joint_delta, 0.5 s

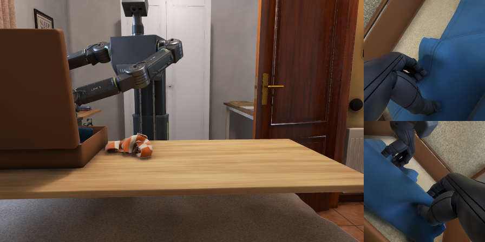R joints 45 71 -78 108 36 -22 37, 488 -274 887, 16 8 -98, 88 44 18, 2, tips 15 39 101, 14 55 105, 3 52 105, -11 49 103, -24 49 92. L joints 61 -12 -94 47 42 -63 72, 537 -130 831, -20 1 -98, -98 1 20, 51, tips 13 -8 105, 17 -71 105, 3 -71 105, -10 -71 103, -23 -72 92. Torso joints 795. Base. Camera 1378 597 1090, -96 -25 -15, -25 97 0

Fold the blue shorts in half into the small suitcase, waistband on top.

R481497515496468507525498t503525484i503477491m500490496r500499500l500501500 L498497502486505506489499t500500500i501501501m501500500r500500499l500501500 B500500500
